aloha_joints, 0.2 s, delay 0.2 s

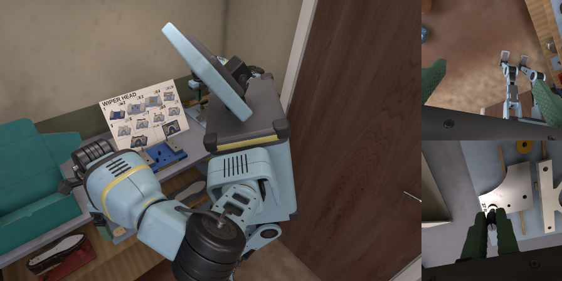R joints 127 115 -101 117 85 -99 52, 236 -588 1007, 0 -2 -100, -76 -65 1, 13. L joints -4 123 39 114 123 -88 41, 384 340 1184, 0 0 -100, 0 -100 0, 110. Torso joints 472. Base. Camera 133 712 1770, 1 -77 -64, -100 -4 3
[-0.076, 2.146, 0.676, 1.988, 2.140, -1.543, 0.709, 1.00, 2.212, 2.009, -1.766, 2.040, 1.476, -1.731, 0.902, 0.11, 0.472, 0.000, 0.000, 0.000]

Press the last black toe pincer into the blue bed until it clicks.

[-0.077, 2.146, 0.675, 1.988, 2.140, -1.542, 0.709, 1.00, 2.229, 1.901, -1.834, 2.276, 1.524, -1.699, 1.251, 0.00, 0.472, 0.000, 0.000, 0.000]
